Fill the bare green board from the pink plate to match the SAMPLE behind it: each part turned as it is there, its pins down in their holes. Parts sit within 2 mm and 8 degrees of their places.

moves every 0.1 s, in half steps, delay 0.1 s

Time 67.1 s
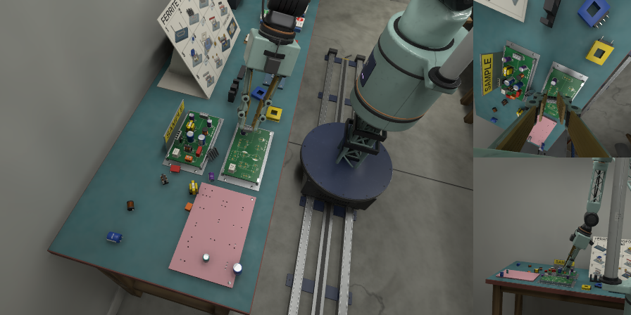C557 R523667396483592465598517495026e565475435

R537524549480528480500
R531532542484522482500
R518538528490516488500
R510538514496508492500
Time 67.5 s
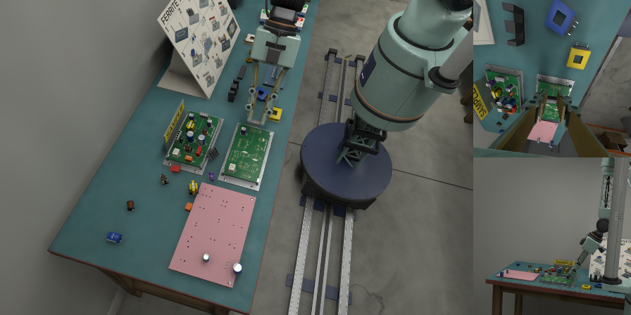C557 R530672405486588455597503476026e556479446

R502530504500504496500
R500516502
R500506500
R500502500
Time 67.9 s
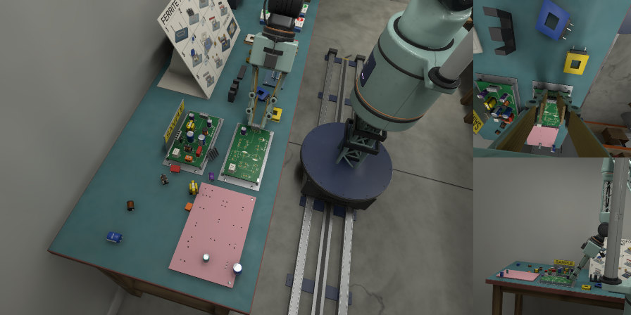C557 R531678406487588455596500473026e550485447

hold
hold
hold
R500502500
R500506500
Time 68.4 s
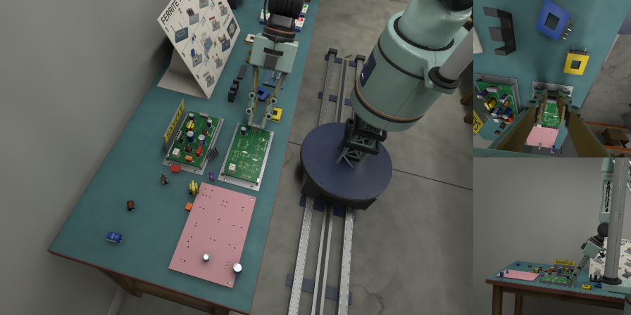C557 R531678406487588455596500473026e550485446

R500510500
R500510500
R500508500
hold
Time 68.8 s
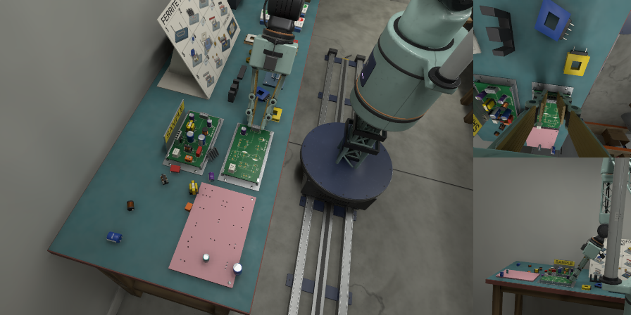C557 R531679406487588455596500473026e549487446

R500502500
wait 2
R500504500
R500506500500500500510
hold
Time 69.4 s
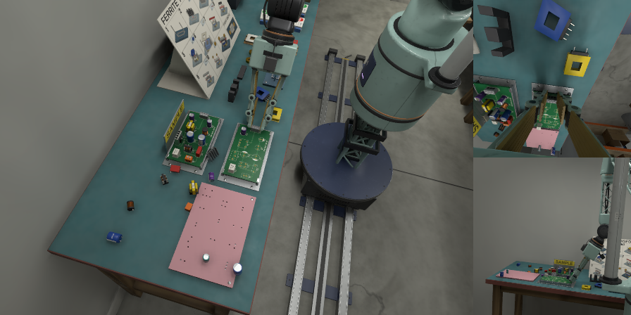C557 R531680406487588455596500473026e548488446

hold
hold
hold
hold
R500486500500500500511
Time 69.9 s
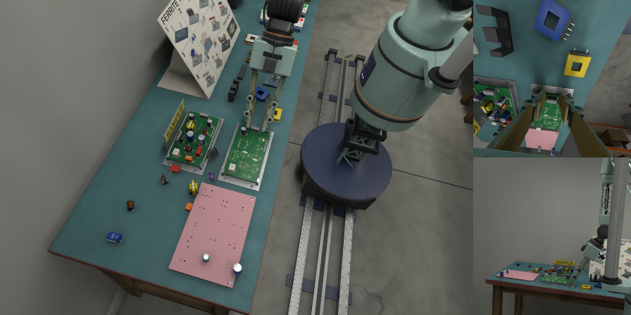C557 R531681406487588455596500473036e548488446

R500470496
R498452474
R491448446500498500500
R487454418
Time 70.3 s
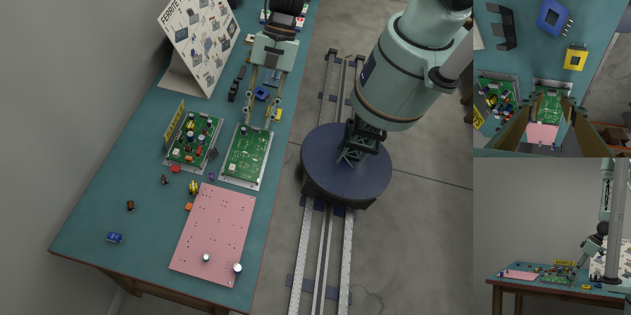C557 R530674403487588455596500473047e552483445

R487466404498498498500
R484478394
R484484394496498498500
R484486394
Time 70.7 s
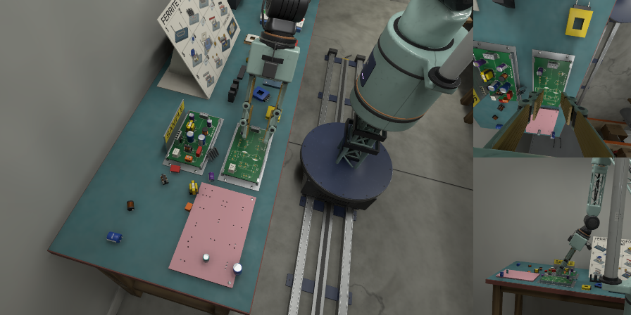C557 R528668384489588455597499474047e562478434

R482488394496498500500
R484490392496498500500
R484492392494498500500
R482494392494498500500
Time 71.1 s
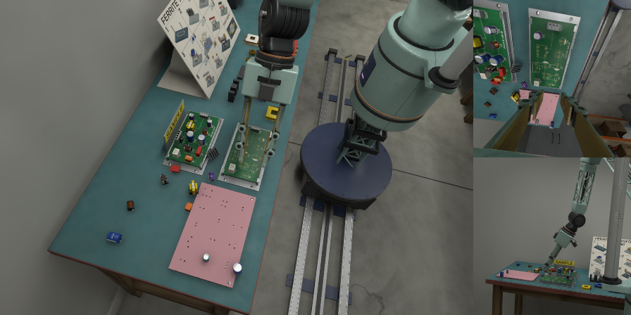C557 R524665362490588454597498476047e566479421

R482494394494498500500
R482496392496498500500
R484498392496498500500
R482500392494498500500
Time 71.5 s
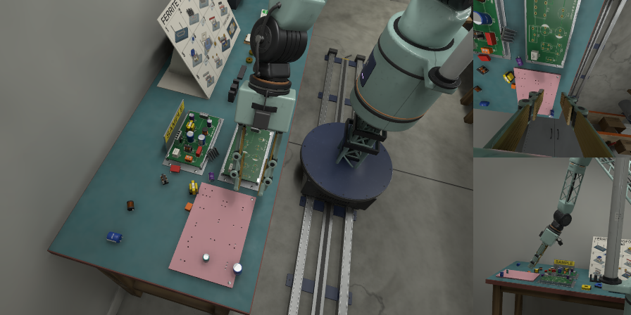C557 R521665340492588453597497477047e569483410

R482502394494498500500
R482502394494498500500
R482506392
R482510392494498500500
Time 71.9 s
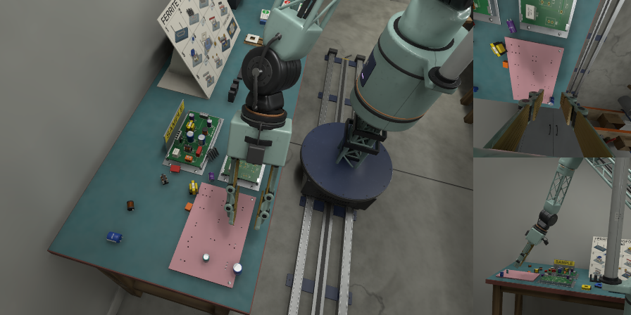C557 R518665318494587451598495479047e570489399

R485516396
R485522416
R489526442
R492524472
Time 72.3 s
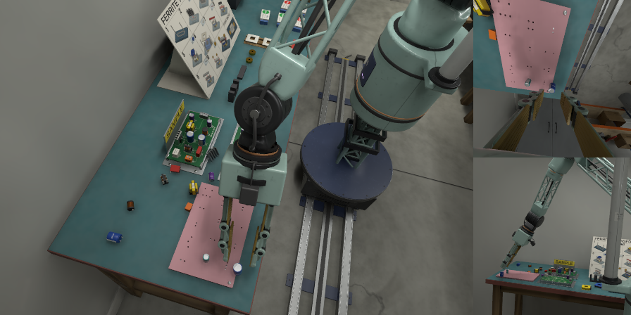C557 R515669299495587451598494480047e570498388

R496520490
R500510500496500500500
hold
R498504500
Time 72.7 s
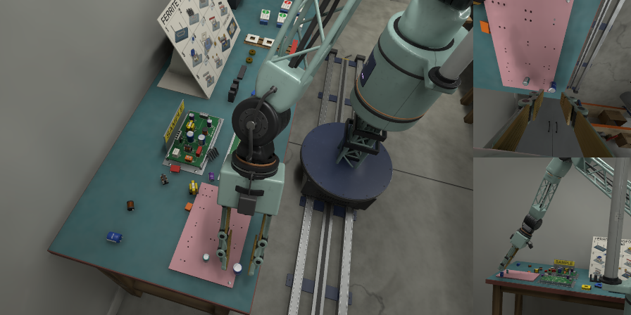C557 R515672297495586449598494480047e569502385

hold
hold
hold
R500508500
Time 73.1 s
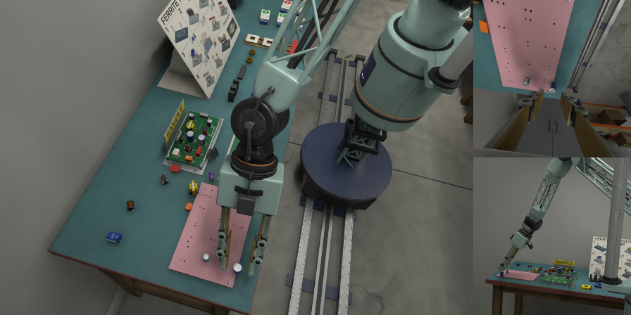C557 R515672297495586449598494480047e568503385

R500518500
R502524500
R502524500
R502520500
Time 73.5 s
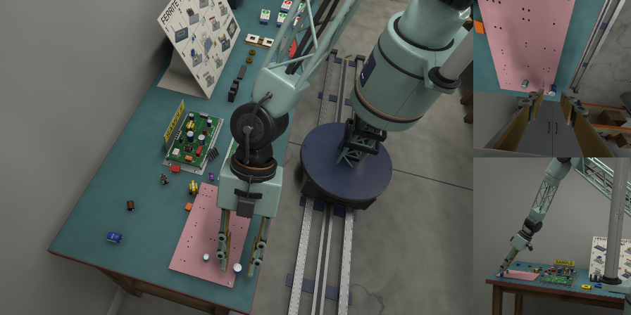C557 R515676297495586449598494480047e567505384

R500518500
R500512500
R500510500
hold
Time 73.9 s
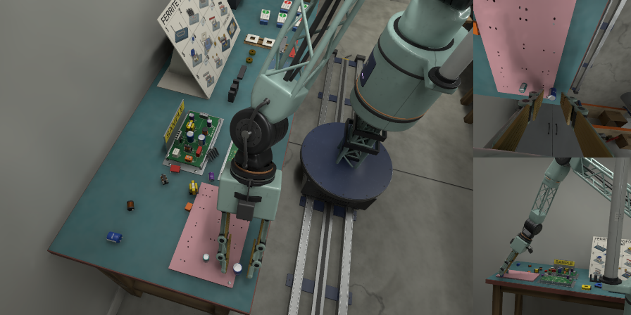C557 R515679297495586449598494480047e566507383

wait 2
R500500500500500500460
R500500500500500500460
R500500500500500500460
hold
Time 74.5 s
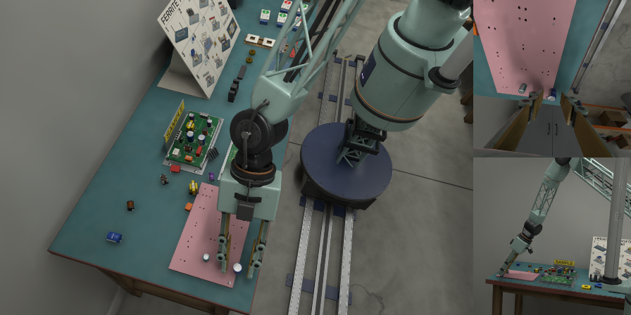C557 R515680297495586449598494480047e566507383

R500500500500500500461
hold
hold
hold
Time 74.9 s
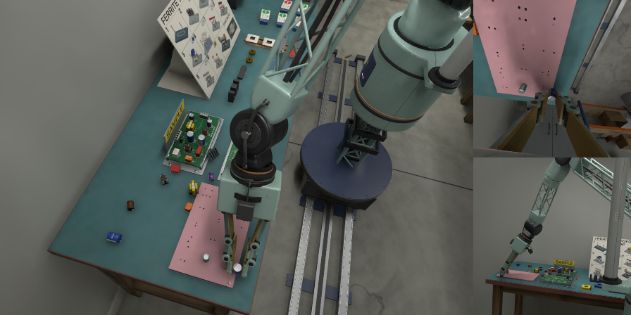C557 R515680297495586449598494480020e566507383

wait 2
R492500500498500488500
R484500502496500474500
R478500502492500468500
R480500502490504476500
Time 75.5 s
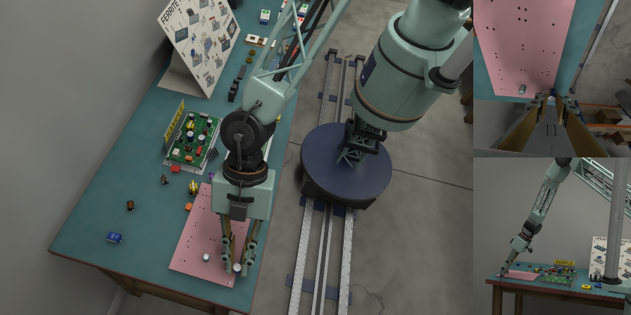C557 R514680297504586450597484481021e562510384

R486500500494506490500
hold
R490498500500504502500
hold
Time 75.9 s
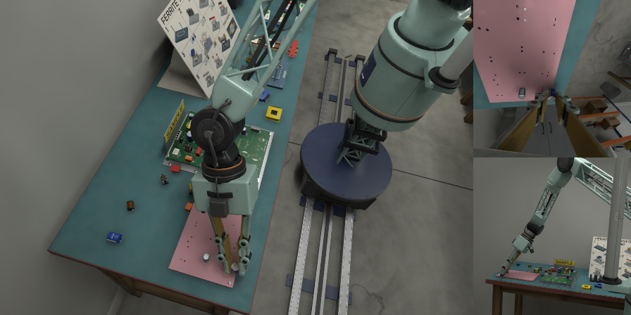C557 R513680297514583446594472482021e556515387

hold
R484500502496502488500
R478500502494502476500
R474502504492502468500
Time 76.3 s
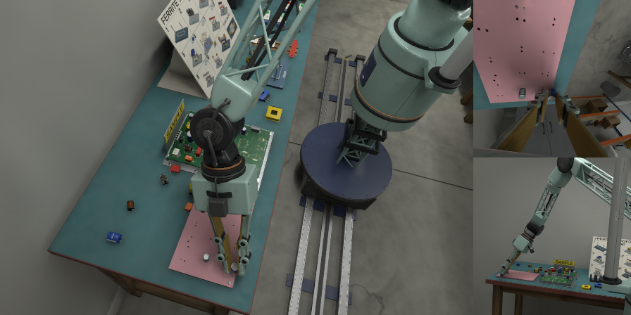C557 R513680297517582445593468481020e554517388

R474502502492504472500
R474502502492506472500
R474504502494506472500
R476504502494506484500
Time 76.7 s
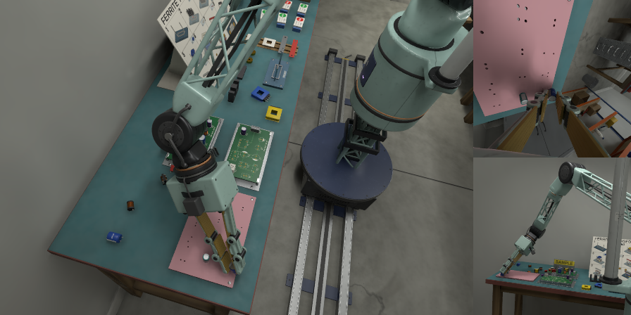C557 R511680298537573443583446485022e544530391

R480502500496508496500
hold
hold
hold
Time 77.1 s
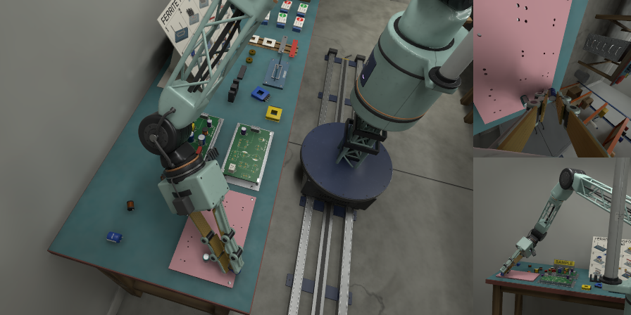C557 R510680298542568440577438485022e540536392

R484500500
R484496500
R486492500
hold
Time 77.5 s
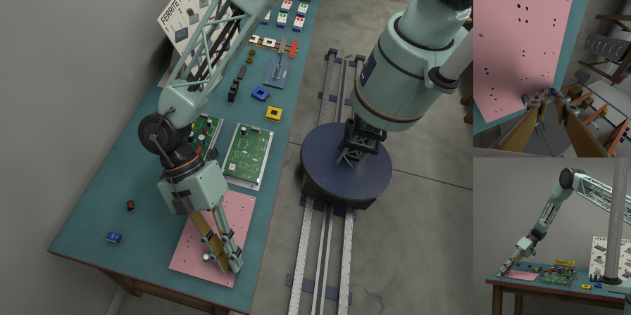C557 R509680298542568440577438485021e540535392

hold
R496496498500502514500
R504498496502502528500
R510500496507502536500
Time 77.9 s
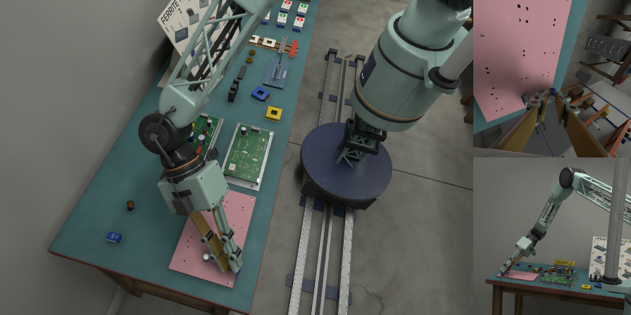C557 R509680298540569440579441484021e541533392

R510502498509500534500
R512504498510498530500
R514506498510498530500
R514508498510498530500
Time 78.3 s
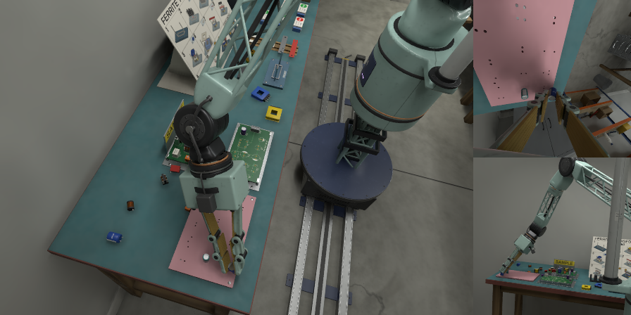C557 R511679297520579442591463481020e552518389

R514510498508498530500
R514510498510496528500
R514512498510496524500
R512512500508496514500
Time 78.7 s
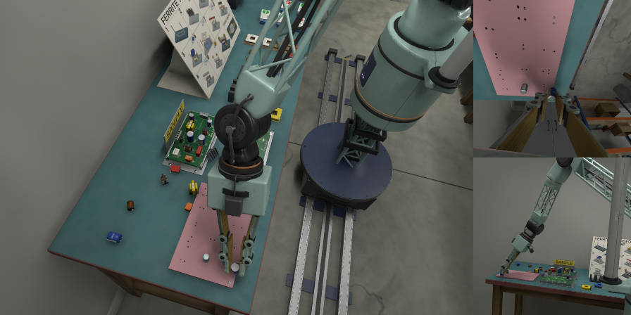C557 R513678297499584446597487479020e563508385

hold
R504512502502498496500
hold
hold
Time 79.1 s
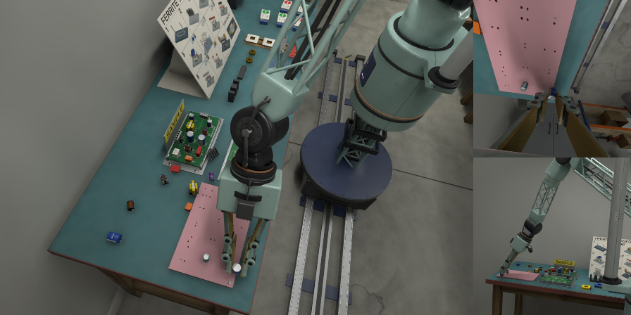C557 R514678297495586449598494480020e566507383

R504492506502502498500
R504474514500504496500
R505466538496514492500
R505474564492526486500
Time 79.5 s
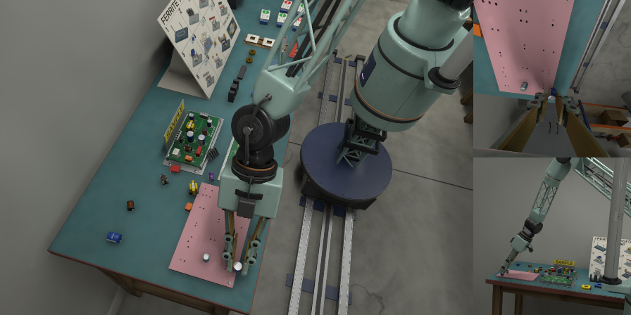C557 R515676298494586449597494478020e567504384

R505486582488532484500
R505490586488534484500
R507496588492534486500
R509498588496536488500
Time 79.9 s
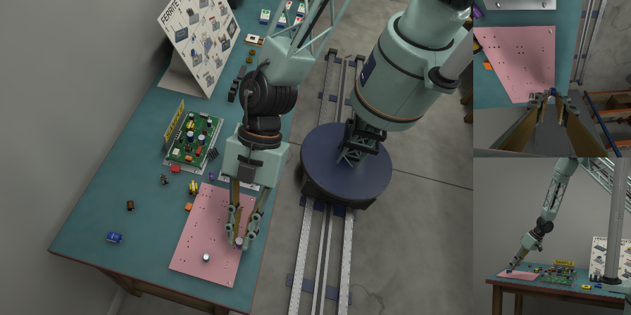C557 R516672313490582444590483459020e566497394

R509498590498538492500
R511498590498538494500
R511500592500538496500
R511500594504538498500
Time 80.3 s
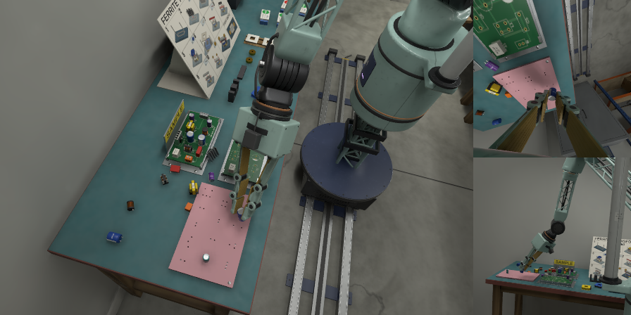C557 R518671331480580444575475438020e566492401

R511502592508538500500
R511504590510538502500
R509504590514536506500
R509502590516534508500
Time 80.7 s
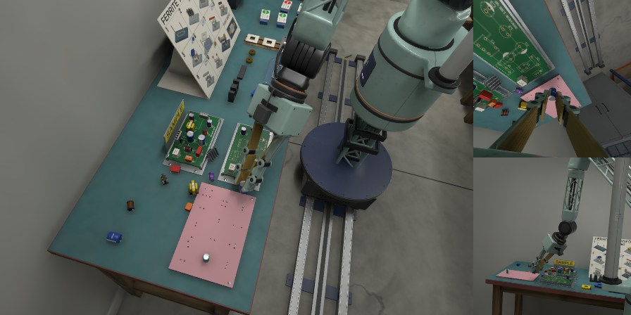C557 R520671350467581452556476420020e568487405

R509504592520534508500
R509506592522536510500
R509508580522532510500
R507510560520524508500
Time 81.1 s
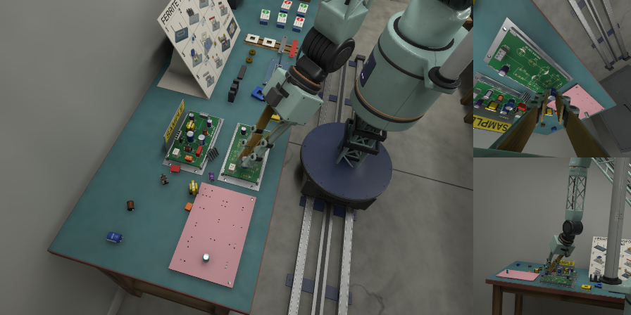C557 R522672369454583469537486408020e572484403

R503508538516516504500
R500506522510510502500
R500506508506506502500
hold
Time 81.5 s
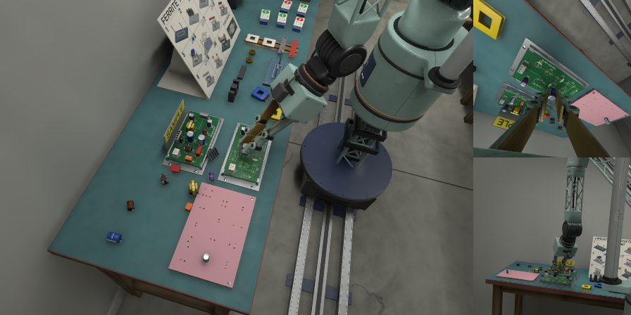C557 R523673379448584484525497403020e574485399

hold
hold
hold
hold
hold
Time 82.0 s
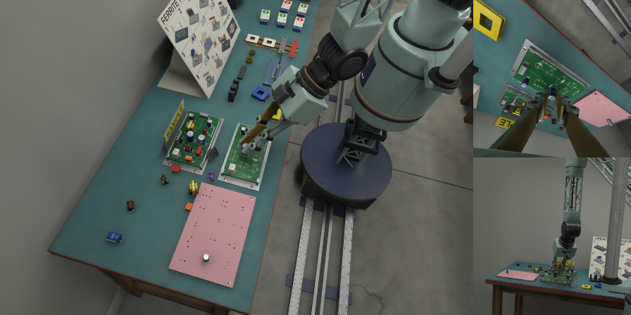C557 R523674379447584485524498403020e575485398

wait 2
R500504498
R500508498
R500510500
R500510500
R500508500
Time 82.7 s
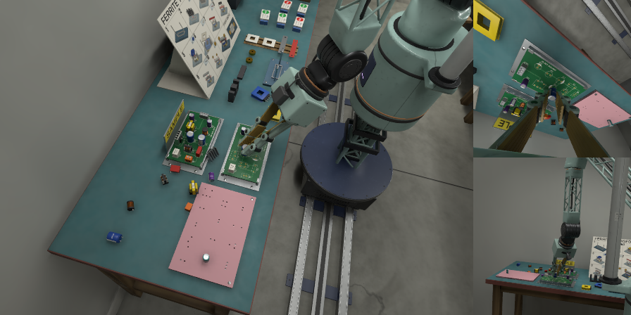C557 R523675379447584485524498403020e574487397

R500506500
hold
hold
R500504500
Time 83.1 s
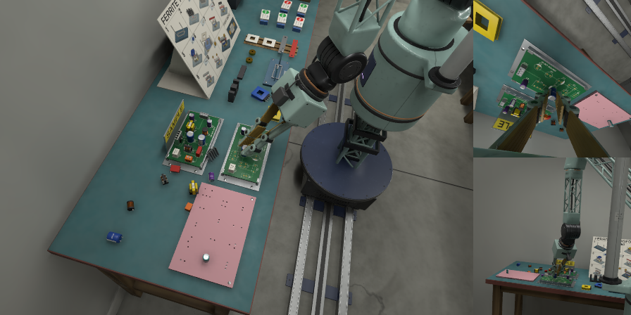C557 R523676379447583485524498403020e574487397

R500502498500500500500
R500502500
hold
R502502502500498500500
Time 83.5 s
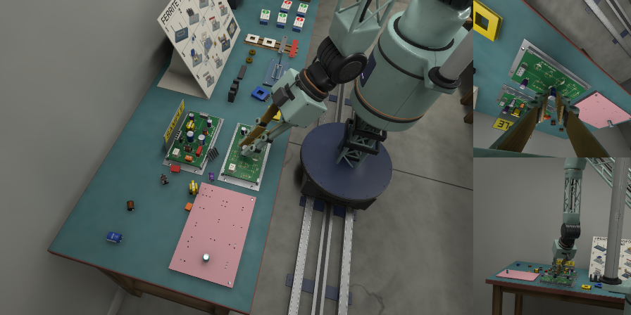C557 R523676379447583485524498403020e574488396

hold
R504502504
hold
R502504502
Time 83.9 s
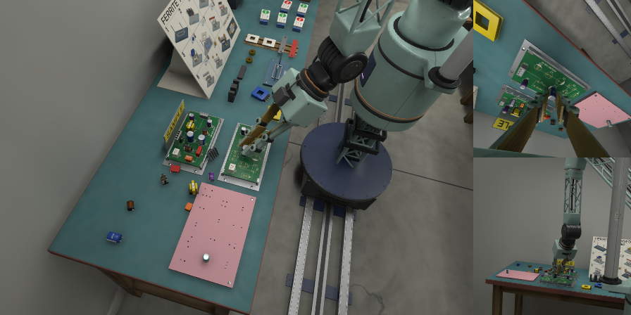C557 R523676379446583485525498403020e573488396

hold
R502504500
hold
hold
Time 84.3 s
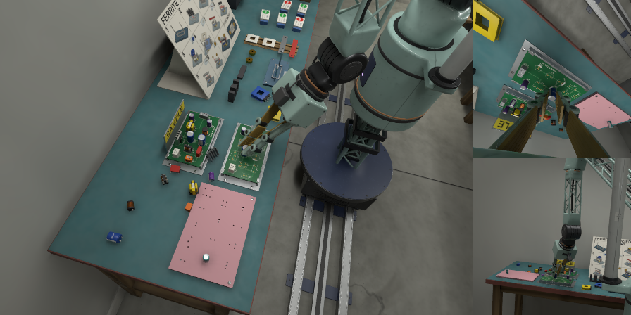C557 R523676379446583485525498403020e573488396

hold
R500502500
R498504498500500498513
hold
hold
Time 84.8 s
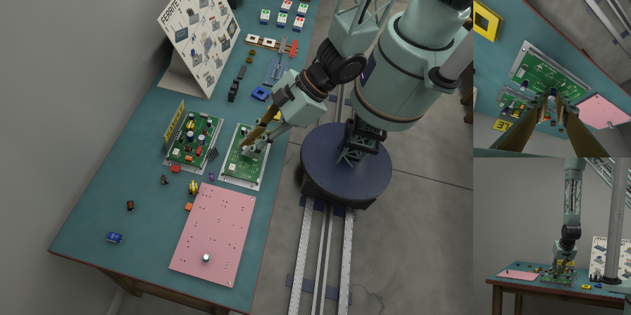C557 R523677379447583485525498403021e573489396

hold
hold
hold
R500486500500500500526
R498470500500502500500
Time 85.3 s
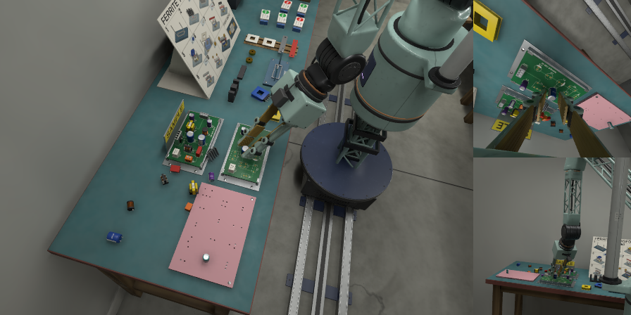C557 R523677379447583485525498403034e573489396

R492450500500510500500
R486444498502518502500
R478454494502528504500
R474472492502534504500
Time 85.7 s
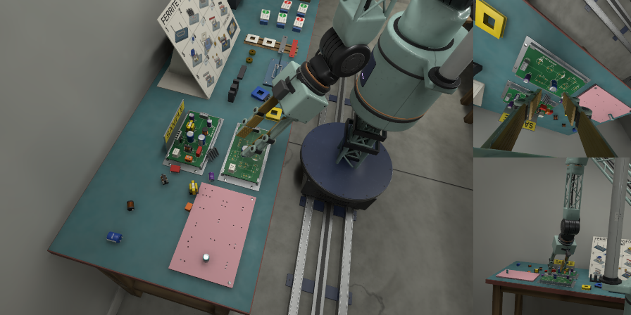C557 R521669379446583488519498402060e579481399

R470488492504538504500
R470492494504538504500
R470496492504536504500
R468500492504536506500
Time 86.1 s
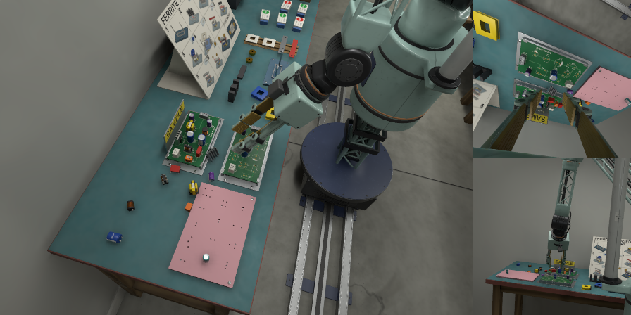C557 R515664378443582503494500400060e584480395

R470504492504536506500
R470506494502538506500
R468510494502538506500
R470512494502536506500
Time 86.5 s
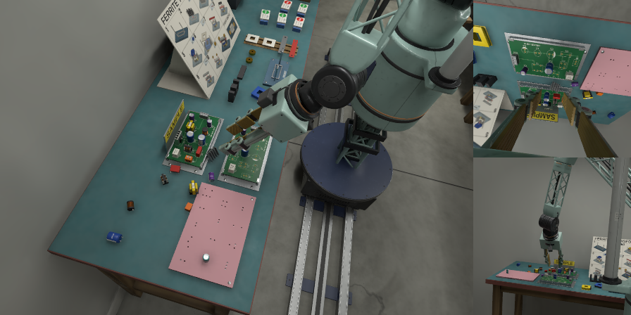C557 R509665376444581519469501405060e584485389

R470520494504536504500
R468526494502534504500
R476534494502528504500
R484536498502520504500
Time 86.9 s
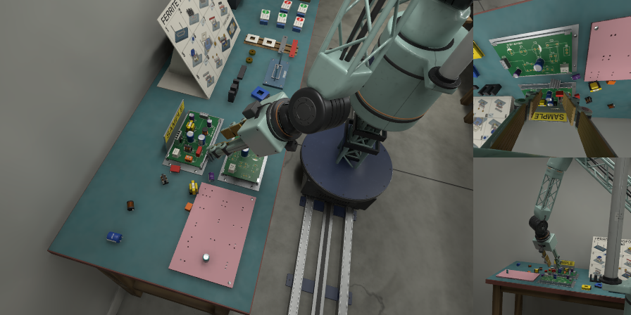C557 R503668375450579534445502416060e579494382

R492530498
R496520500
R500510500
R500506500
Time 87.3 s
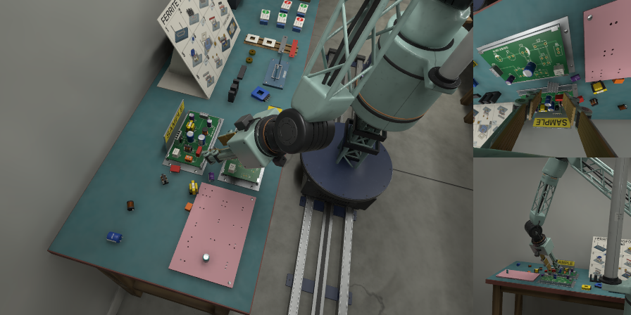C557 R500675375452578540438502422060e576502378

hold
hold
R498506502500500500480
R498514502
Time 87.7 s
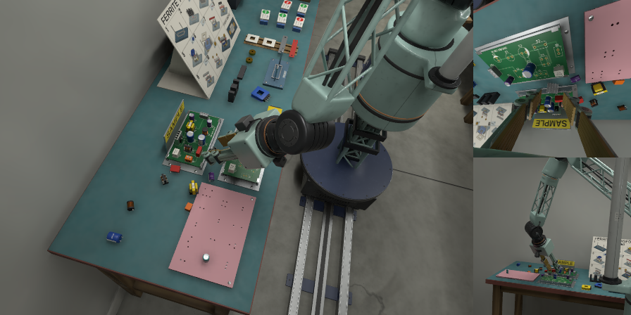C557 R500675375452578539438501421060e575502378

R498522502
R500524500
R500522500
R500518500
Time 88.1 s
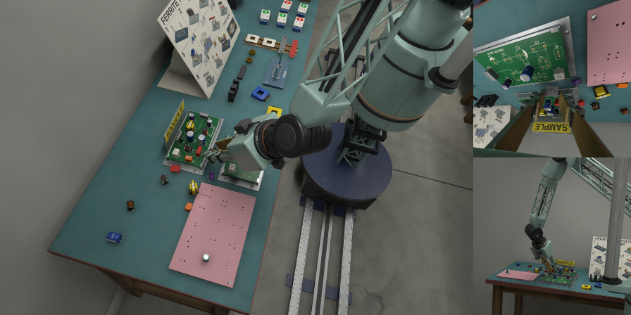C557 R500679375452578540438502421040e574505377

R500512500
R500508500
hold
hold
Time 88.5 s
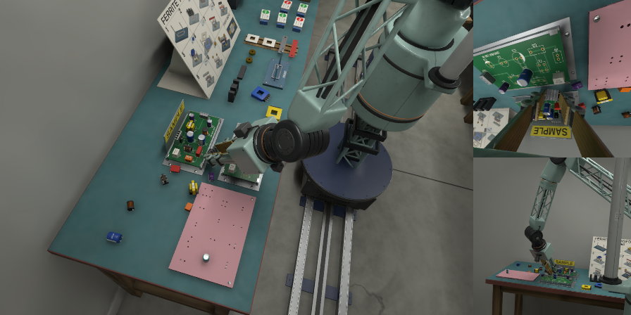C557 R500682375452578540438502421040e573508375

hold
R500500500500500500460
hold
hold
hold
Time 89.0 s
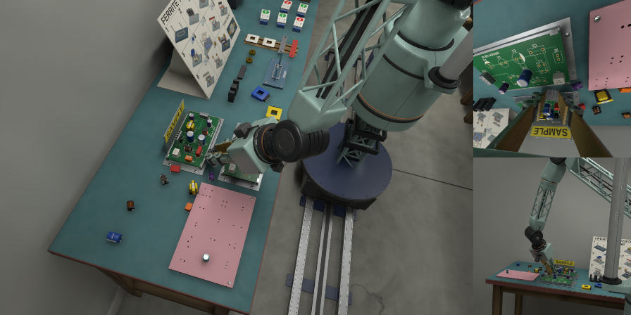C557 R500682375452578540438502421033e573508375

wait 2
R500486500
R500470500498498500500
R504458494488492498500
R506458486478484496500
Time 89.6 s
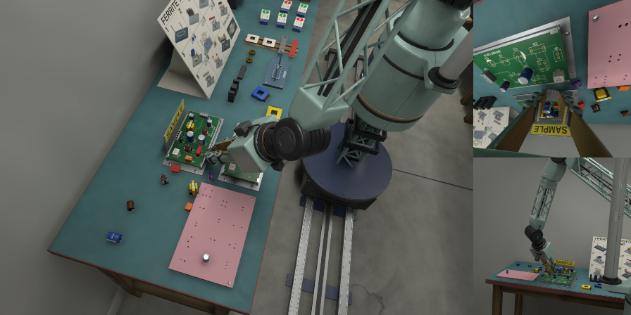C557 R500679375451578539439501421033e574505377

R510468482472480490500
R510478478470478486500
R510486478470480484500
R510488478470480482500
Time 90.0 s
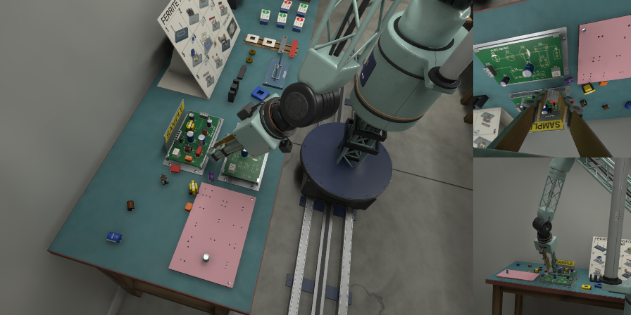C557 R501673372451585519449490415033e576492387

R510492478470480480500
R508496476470480478500
R508496474470480476500
R506496474472480474500
